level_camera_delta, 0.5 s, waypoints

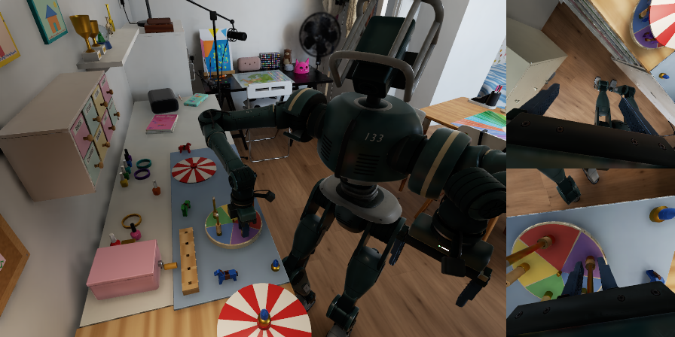R -36 685 624, -1 100 0, 36 0 -93, 27. L 325 476 312, 0 100 0, -70 0 71, 110. Base. Camera 744, 0 58 82, 100 1 0

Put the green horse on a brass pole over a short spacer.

R500479500500500500501 L500500500 B500500500
